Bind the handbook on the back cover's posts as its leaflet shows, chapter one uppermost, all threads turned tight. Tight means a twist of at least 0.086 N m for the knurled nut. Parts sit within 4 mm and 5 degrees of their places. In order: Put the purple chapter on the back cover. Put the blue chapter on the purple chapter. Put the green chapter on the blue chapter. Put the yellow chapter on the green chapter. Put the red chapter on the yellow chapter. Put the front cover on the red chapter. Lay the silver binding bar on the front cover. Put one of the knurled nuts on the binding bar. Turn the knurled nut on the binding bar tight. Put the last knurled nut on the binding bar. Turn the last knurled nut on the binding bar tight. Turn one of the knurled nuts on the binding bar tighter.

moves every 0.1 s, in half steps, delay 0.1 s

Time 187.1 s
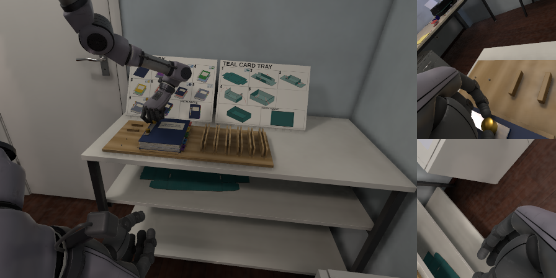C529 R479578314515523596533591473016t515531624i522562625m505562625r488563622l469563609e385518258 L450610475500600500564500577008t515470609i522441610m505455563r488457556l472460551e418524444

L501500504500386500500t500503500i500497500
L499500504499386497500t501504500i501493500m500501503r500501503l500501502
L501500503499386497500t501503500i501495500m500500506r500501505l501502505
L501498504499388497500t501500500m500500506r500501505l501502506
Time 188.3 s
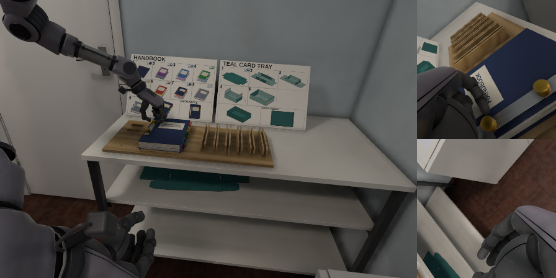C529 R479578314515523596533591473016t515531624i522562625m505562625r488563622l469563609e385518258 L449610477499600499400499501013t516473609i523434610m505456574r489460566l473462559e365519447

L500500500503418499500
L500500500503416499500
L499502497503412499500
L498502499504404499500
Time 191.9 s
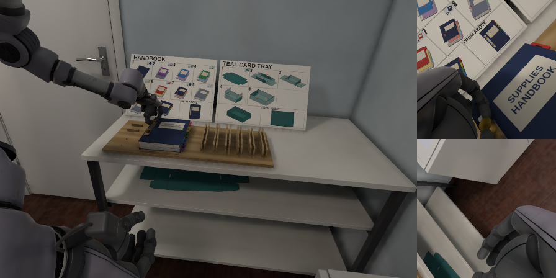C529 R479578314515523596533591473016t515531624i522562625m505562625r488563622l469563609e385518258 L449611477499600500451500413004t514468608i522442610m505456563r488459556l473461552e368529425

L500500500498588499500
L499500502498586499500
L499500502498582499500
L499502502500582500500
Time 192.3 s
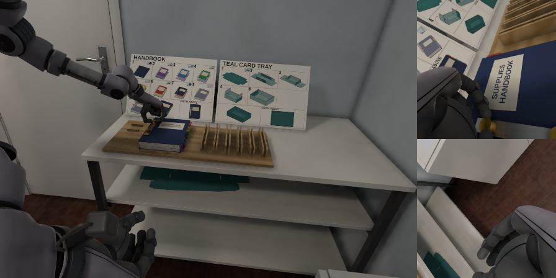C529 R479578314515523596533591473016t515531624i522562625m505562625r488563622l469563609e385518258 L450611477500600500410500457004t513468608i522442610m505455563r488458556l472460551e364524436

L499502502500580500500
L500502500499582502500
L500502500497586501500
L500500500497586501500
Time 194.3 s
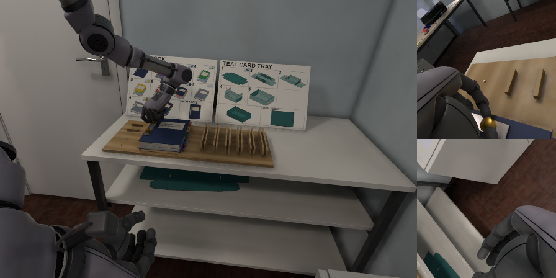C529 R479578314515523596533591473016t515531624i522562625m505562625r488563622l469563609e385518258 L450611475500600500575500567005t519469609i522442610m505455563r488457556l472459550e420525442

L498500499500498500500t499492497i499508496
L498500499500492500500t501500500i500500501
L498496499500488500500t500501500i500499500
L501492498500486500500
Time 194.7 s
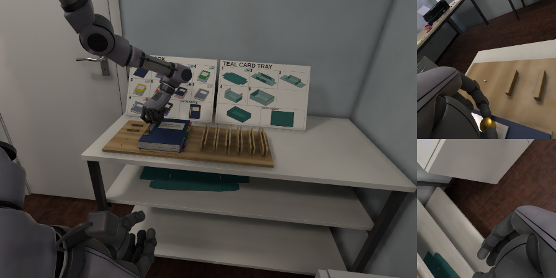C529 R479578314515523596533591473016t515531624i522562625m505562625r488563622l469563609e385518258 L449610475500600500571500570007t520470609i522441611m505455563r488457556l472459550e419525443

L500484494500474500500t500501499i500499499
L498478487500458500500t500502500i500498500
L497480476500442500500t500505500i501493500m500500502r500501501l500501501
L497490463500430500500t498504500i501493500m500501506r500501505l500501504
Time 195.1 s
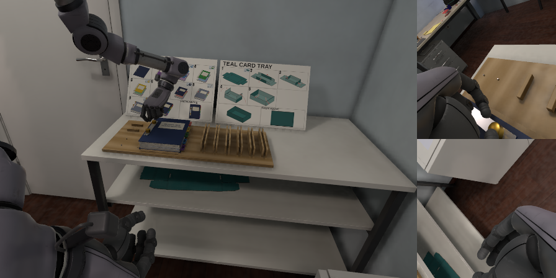C529 R479578314515523596533591473016t515531624i522562625m505562625r488563622l469563609e385518258 L449607474500600501555500584010t519472609i522439610m505455563r488457556l472459550e413525445

L497496457498424499500t497502500r500503506l500501505
L495500456498422499500t497499500m500500506r500502507l500501504
L497500457498420499500m500500506r500501505l500501504
L498500455499422497500m500500505l500501504
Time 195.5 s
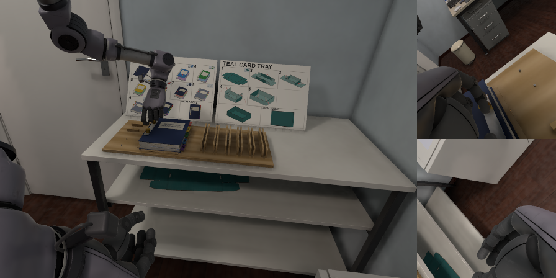C529 R479578314515523596533591473016t515531624i522562625m505562625r488563622l469563609e385518258 L449607464499600501498499600014t516474609i523433610m505456571r489460564l473461556e392525449

L497506457499426497500r500500502l500501503
L496516461499432497500t499500500l500501502
L498522474499450497500m500500501
L500522487499468497500
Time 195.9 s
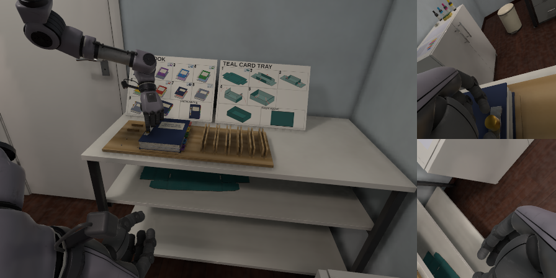C529 R479578314515523596533591473016t515531624i522562625m505562625r488563622l469563609e385518258 L448608457499600500457499590014t516474609i523433610m505456574r489460566l473462559e379523448

L501514498499484497500
hold
hold
hold
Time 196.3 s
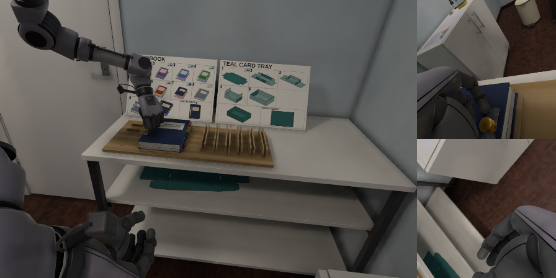C529 R479578314515523596533591473016t515531624i522562625m505562625r488563622l469563609e385518258 L448611456500600500448500585014t515474609i523433610m505456574r489460566l473463559e376523446

L503502499
hold
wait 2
Lt500499500i500502500
Lt500495500i499506500
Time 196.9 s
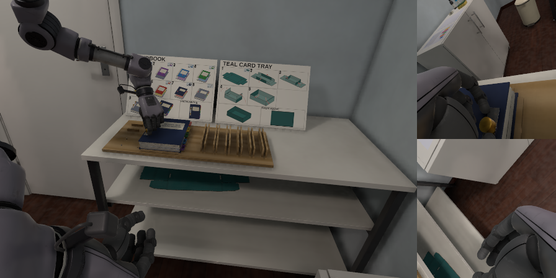C529 R479578314515523596533591473016t515531624i522562625m505562625r488563622l469563609e385518258 L449611456500600500448500585014t515474609i523433610m505456574r489460566l473463559e377523446

hold
Li499506500
Lt500502499i499506499
Lt500503499i499506499
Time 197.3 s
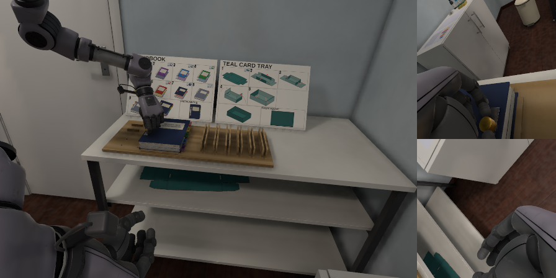C529 R479578314515523596533591473016t515531624i522562625m505562625r488563622l469563609e385518258 L448611456500600500448500585007t515470609i522440610m505456574r489460566l473463559e377523446

Lt500501499i500501499
Lt501492497i499506496m500500498r500500499l500500499
Lt502486495i499511493m500500497r500500497l500500497
Lt501489497i499509495m500500497
L502500501500506500500t501489496i499511494m500500497r500500497
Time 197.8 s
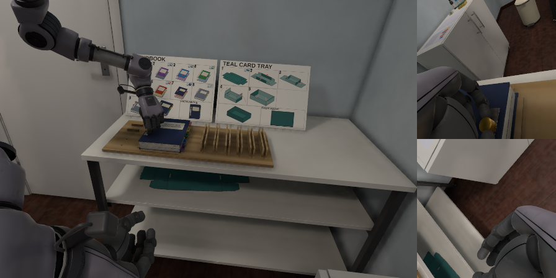C529 R479578314515523596533591473016t515531624i522562625m505562625r488563622l469563609e385518258 L449611456500600500448500585006t515470608i522443609m505456572r489460564l473463558e377524446

L500500500500528500500t502489496m500500497r500500497l500500498
L500500500502552501500m500500497l500500498
L501500498502566501500t502487494i499513492m500500497r500500497l500500498
L499500497500570500500t501485494i499515491m500500497r500499497l500500498
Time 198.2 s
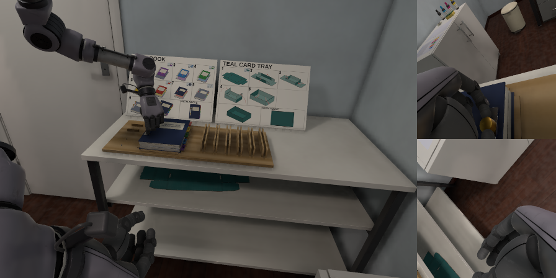C529 R479578314515523596533591473016t515531624i522562625m505562625r488563622l469563609e385518258 L449611456500600500464500593005t516470608i522443609m505456569r489460561l473463555e381525446

L498500499499570502500t502483493i499517490m500500497l500499498
L498500499499568502500t502482491i499518488m500500497r500499498l500499498
L498500499501570503500m500500497r500499498l500499498
L498500499502570501500m500499498
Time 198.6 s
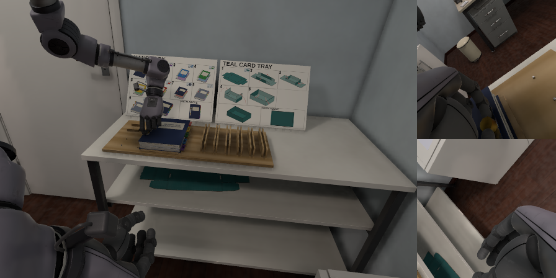C529 R479578314515523596533591473016t515531624i522562625m505562625r488563622l469563609e385518258 L448611455500600499518501598005t516469608i522443610m505456565r488459557l473462553e397529440

L498500499502570501500t502482492r500499499l500499499
L498500499500564500500
L500500500499542502500
hold
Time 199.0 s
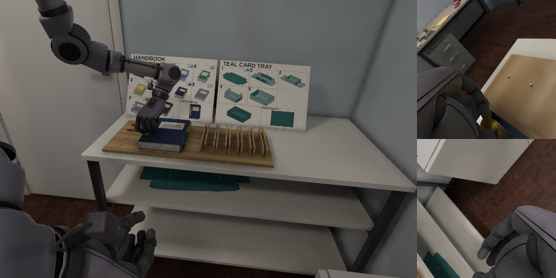C529 R479578314515523596533591473016t515531624i522562625m505562625r488563622l469563609e385518258 L448611455500600499560500580005t516469608i522443610m505455563r488458556l472461551e405531434

L499500502502504501500
hold
hold
L499500502500494500500t500486494i499514491l500499500
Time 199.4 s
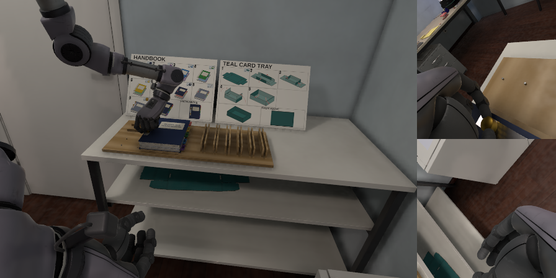C529 R479578314515523596533591473016t515531624i522562625m505562625r488563622l469563609e385518258 L448611455500600500562500578005t517469608i522443610m505455563r488458556l472461551e405531433

L499498502500490500500t500495498i500505497
L499494502500486500500t500501500i500499500l500501500
L501488504500484500500l500501500
L502480513500472500500t500501500i500499500
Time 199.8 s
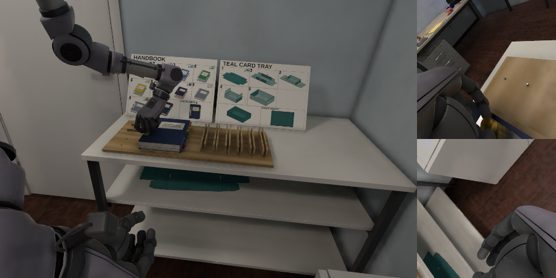C529 R479578314515523596533591473016t515531624i522562625m505562625r488563622l469563609e385518258 L448610455500600500556500583007t516471609i522441610m505455563r488458556l472461551e403531435

L504476527500460500500t500501500
L505482544500452500500t500503500i500498499
L507490557501448498500t500506500i501494499m500501503r500501503l500501502
L508498559501444498500t500504500m500501507r500501505l500501505
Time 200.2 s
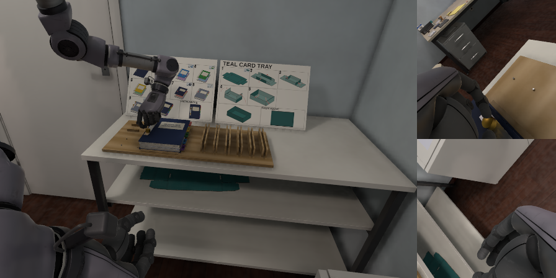C529 R479578314515523596533591473016t515531624i522562625m505562625r488563622l469563609e385518258 L448607460499600500535500594009t516472608i522440610m505455563r488458556l472461551e399528442

L506502559500440500500t500501500m500502507r500502506l500501506
L507510555498442499500t499498500m500500506r500501506l500501505
L506518546499452497500m500500504r500501505l500500503
L503520528501466498500m500499503l500500502
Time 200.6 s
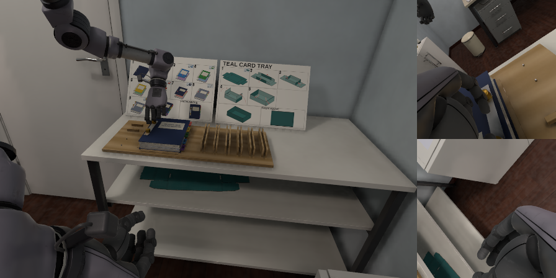C529 R479578314515523596533591473016t515531624i522562625m505562625r488563622l469563609e385518258 L450607472499600500495500600014t516475608i523434610m505457571r489460563l473462557e398523452

L501520511500478500500m500500502
L499512502500490500500
Lm500500501
hold
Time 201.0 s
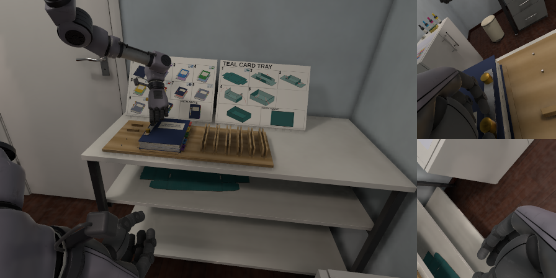C529 R479578314515523596533591473016t515531624i522562625m505562625r488563622l469563609e385518258 L450611476500600499477501597013t515474608i523434610m505457574r489460566l473462559e399522454

L500500500
Lt500499500i500502500
Lt500496500i499505500
hold
Lt500496500i499505500
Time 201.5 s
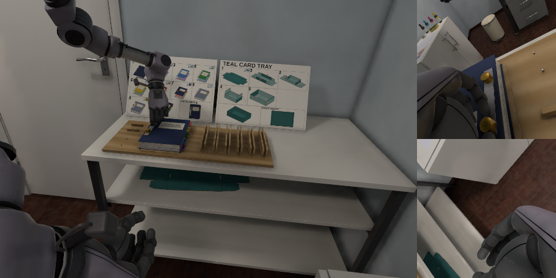C529 R479578314515523596533591473016t515531624i522562625m505562625r488563622l469563609e385518258 L450611476500600500478500597010t515472608i522437610m505456574r489460566l473462559e399522454

Lt500502500i499505500
Li499505500
Li499506500
Lt501496499i500504498
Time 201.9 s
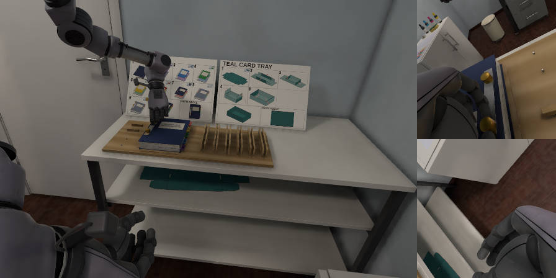C529 R479578314515523596533591473016t515531624i522562625m505562625r488563622l469563609e385518258 L450611476500600500478500597008t515473609i522442610m505456574r489460566l473462559e399522454

Lt501489496i499508494m500500497r500500498l500500498
Lt502484494i499512491r500500497
L499500502500504500500t501488495i499510493m500500497l500500497
L500500500500524500500t502493497i500507495m500500497r500500497
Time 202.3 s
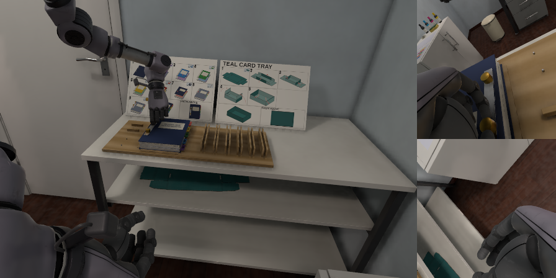C529 R479578314515523596533591473016t515531624i522562625m505562625r488563622l469563609e385518258 L450611476500600500478500597005t515470608i522443610m505456572r489460564l473462558e399522454

L500500500500548500500m500500497r500500497l500500498
L498500499500560500500m500500497l500500498
L498500499502562501500t500492497i499508495m500500497r500500497l500500498
L498500499502564501500t500490496i499510494m500500497l500499498
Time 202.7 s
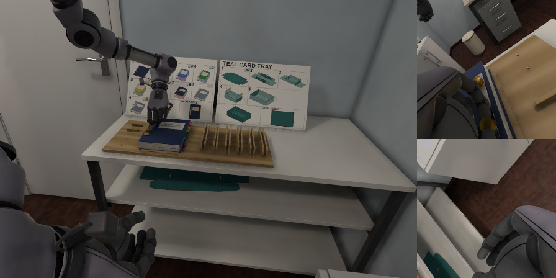C529 R479578314515523596533591473016t515531624i522562625m505562625r488563622l469563609e385518258 L450611476500600499505501600006t517470608i522443609m505456569r489460560l473462555e407522452

L498500499502564501500t500488496i499512493m500500497r500499497l500499498
L500500500500564500500t500487495i499514492m500500497l500499498
L500498500500560500500t501485494i499515491l500499498
L499498502501538503500t502483492i499516489m500499498r500499499
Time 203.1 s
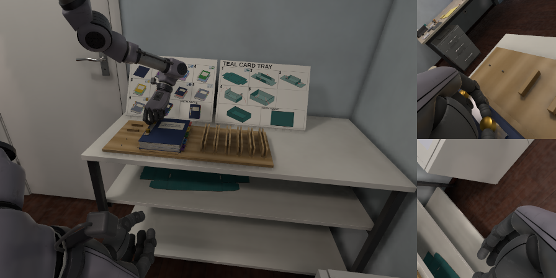C529 R479578314515523596533591473016t515531624i522562625m505562625r488563622l469563609e385518258 L450611475501600499553500585005t516469608i522443609m505456564r488459557l473461552e418523445

Li499517489l500499499
L499500504502504501500t502481492i499519488r500499499
Lr500499499
hold
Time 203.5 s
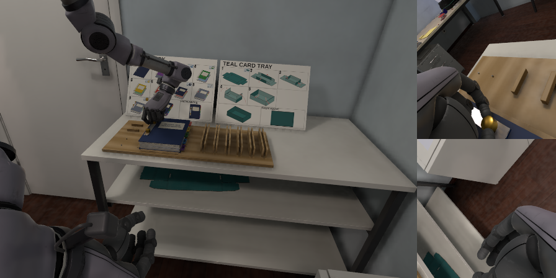C529 R479578314515523596533591473016t515531624i522562625m505562625r488563622l469563609e385518258 L450611475500600500563500578005t516469608i522442610m505455563r488458556l472460551e420524444

Lt501486494i499515491
Lt500495498i499506497
Lt500501500i500500499
Li500499500
Lt500501500
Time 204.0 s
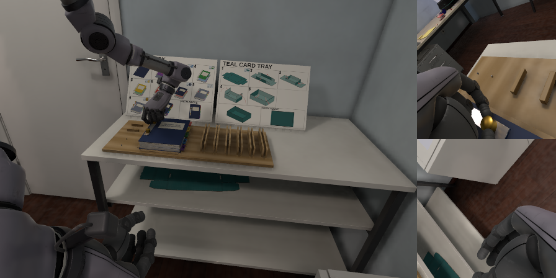C529 R479578314515523596533591473016t515531624i522562625m505562625r488563622l469563609e385518258 L450611475500600500563500578007t516470608i522441610m505455563r488457556l472460551e420524444

Lt500501500i500499500
Lt500503500i500497500
Lt500508501i501491499m500501503r500501503l500501502
Lt500507500i501491499m500501507r500502506l500502505
Lt500504500i501494500m500502507r500503507l501502506
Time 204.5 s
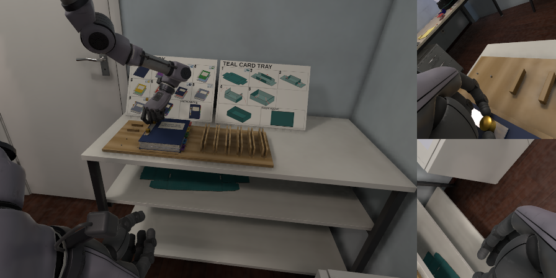C529 R479578314515523596533591473016t515531624i522562625m505562625r488563622l469563609e385518258 L450611476500600500563500578015t516475609i523435610m505456564r488458557l472461552e419524444

L500496500t500499500m500500506r500501506l500501505
L500478500500496500500t500498500m500500505r500500505l500500504
L498458499500492500500i500501500l500500502
L488448498500488500500
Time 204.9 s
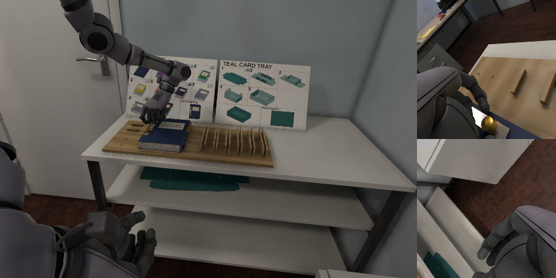C529 R479578314515523596533591473016t515531624i522562625m505562625r488563622l469563609e385518258 L450608475500600500561500579017t516476609i523431610m505457573r489460565l473462559e415525445

L479446493500482500500
L460452487498474499500
L442456483498466499500
L431458480498462499500
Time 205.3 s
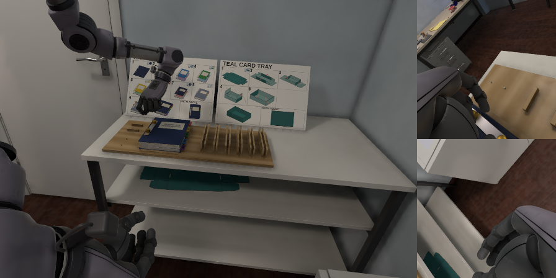C529 R479578314515523596533591473016t515531624i522562625m505562625r488563622l469563609e386518258 L444598474500600501549499587017t516476608i523432610m505457574r489460566l473462559e394523452

L429454479498458499500
L428454476497458501500
L434458476496462501500
L456472481496474499500
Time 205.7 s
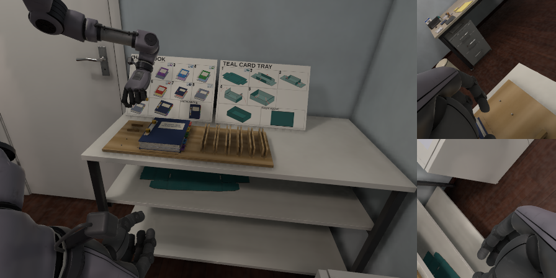C529 R479578314515523596533591474016t515531624i522562625m505562625r488563622l469563609e386518258 L430589469499600502523499597016t516476608i523432610m505457574r489460566l473462559e369505466

hold
hold
hold
hold
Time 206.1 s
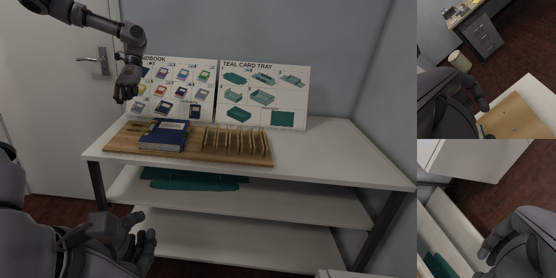C529 R479578314515523596533591473016t515531624i522562625m505562625r488563622l469563609e385518258 L427586467500600500516499599016t516476608i523432610m505457574r489460566l473462559e367501468

L499500502
L499500502
hold
hold
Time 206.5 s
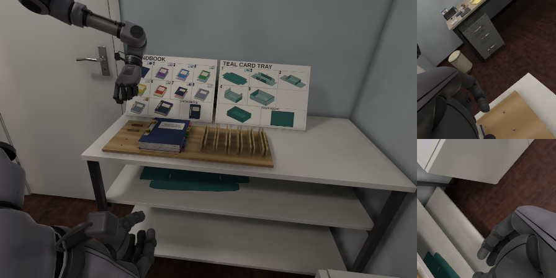C529 R479578314515523596533591473016t515531624i522562625m505562625r488563622l469563609e385518258 L426586468500600500516500599016t516476608i523432610m505457574r489460566l473462559e367500468

hold
hold
hold
hold
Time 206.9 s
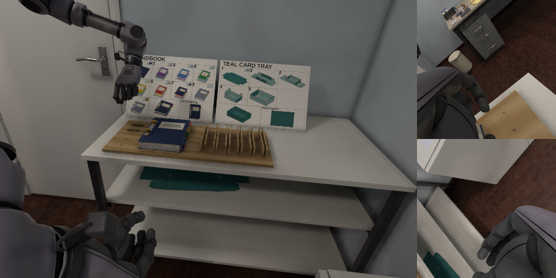C529 R479578314515523596533591473016t515531624i522562625m505562625r488563622l469563609e385518258 L426586468500600500516500599016t516476608i523432610m505457574r489460566l473462559e367500468

hold
hold
hold
hold
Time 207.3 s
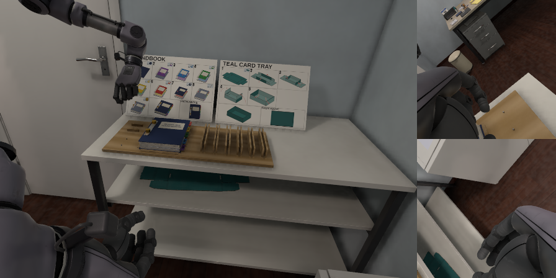C529 R479578314515523596533591473016t515531624i522562625m505562625r488563622l469563609e385518258 L426586468500600500516500599016t516476608i523432610m505457574r489460566l473462559e367500468

done
